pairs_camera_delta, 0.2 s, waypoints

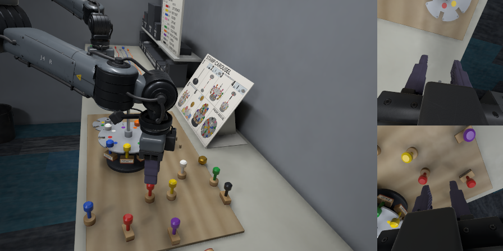R -86 112 600, -12 87 49, -3 49 -87, 34. L -356 -196 1046, -11 87 47, -91 10 -39, 42. Base. Camera 537, 11 -87 -48

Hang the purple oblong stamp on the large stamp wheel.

R: position x=+42 y=+26 z=-37 rotation rx=-2.8 ry=+17.4 rz=+9.5 | L: position x=+0 y=+0 z=+0 | base forward=+0 left=+0 turn_left=+0.0
